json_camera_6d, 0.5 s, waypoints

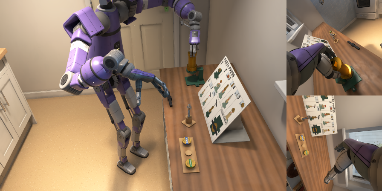R 35 13 1030, 31 95 -9, 93 -28 23, 96, tips 15 -12 123, 21 106 124, 4 106 125, -13 107 122. L 313 -273 1602, 9 78 61, 11 -62 78, 50, tips 15 -15 124, 24 -80 125, 6 -80 125, -10 -42 57. Base. Camera 1014, -9 -79 -61
{"right": {"position": [0.035, 0.013, 1.030], "rotation": [-0.189, 0.153, 0.970, 0.932, -0.284, 0.226], "gripper": 0.096, "thumb": [0.015, -0.012, 0.123], "index": [0.021, 0.106, 0.124], "middle": [0.004, 0.106, 0.125], "ring": [-0.013, 0.107, 0.122]}, "left": {"position": [0.313, -0.273, 1.602], "rotation": [-0.990, 0.003, 0.140, 0.108, -0.620, 0.777], "gripper": 0.050, "thumb": [0.015, -0.015, 0.124], "index": [0.024, -0.080, 0.125], "middle": [0.006, -0.080, 0.125], "ring": [-0.010, -0.042, 0.057]}, "base": [0.000, 0.000, 0.000]}

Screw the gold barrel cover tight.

{"right": {"position": [0.035, 0.014, 1.030], "rotation": [-0.189, 0.152, 0.970, 0.932, -0.284, 0.226], "gripper": 0.096, "thumb": [0.015, -0.012, 0.123], "index": [0.021, 0.106, 0.124], "middle": [0.004, 0.106, 0.125], "ring": [-0.013, 0.107, 0.122]}, "left": {"position": [0.312, -0.273, 1.602], "rotation": [-0.402, -0.532, 0.746, 0.911, -0.313, 0.268], "gripper": 0.035, "thumb": [0.018, -0.044, 0.117], "index": [0.022, -0.065, 0.122], "middle": [0.006, -0.065, 0.121], "ring": [-0.010, -0.042, 0.057]}, "base": [0.000, 0.000, 0.000]}
